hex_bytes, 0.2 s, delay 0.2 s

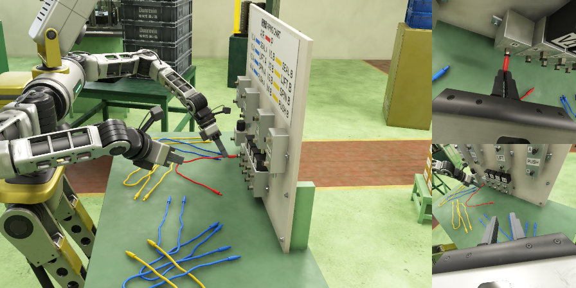R -89 471 1005, 53 51 67, 79 0 -62, 26. L 53 674 1485, 50 84 -19, 7 -26 -96, 4. Base. Camera 758, 1 39 92, 100 -3 0

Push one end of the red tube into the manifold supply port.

800800800800800800C3580A800802800800800FF4800800800
